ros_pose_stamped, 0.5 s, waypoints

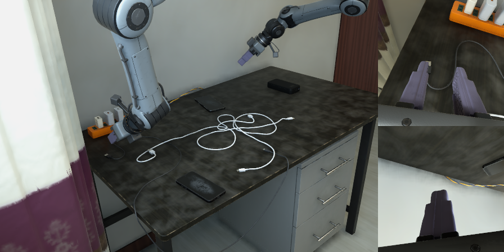R 520 -262 875, 48 52 -71, -73 68 0, 0. L 334 486 840, 79 9 -60, 11 -99 0, 35. Base. Camera -645 904 1380, 72 -52 -45, -61 -79 -7
right_pose: {position: {x: 0.5204, y: -0.2621, z: 0.8745}, orientation: {x: -0.371, y: 0.846, z: 0.153, w: 0.351}}
right_gripper: {position: 0.0000}
left_pose: {position: {x: 0.3339, y: 0.4860, z: 0.8395}, orientation: {x: -0.894, y: -0.048, z: -0.446, w: 0.025}}
left_gripper: {position: 0.0353}
base: {forward: 0.0000, left: 0.0000, turn_left: 0.000}

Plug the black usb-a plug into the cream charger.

right_pose: {position: {x: 0.5205, y: -0.2618, z: 0.8745}, orientation: {x: -0.371, y: 0.846, z: 0.153, w: 0.351}}
right_gripper: {position: 0.0004}
left_pose: {position: {x: 0.3436, y: 0.5045, z: 0.8105}, orientation: {x: -0.872, y: -0.079, z: -0.481, w: 0.044}}
base: {forward: -0.0001, left: 0.0000, turn_left: 0.000}
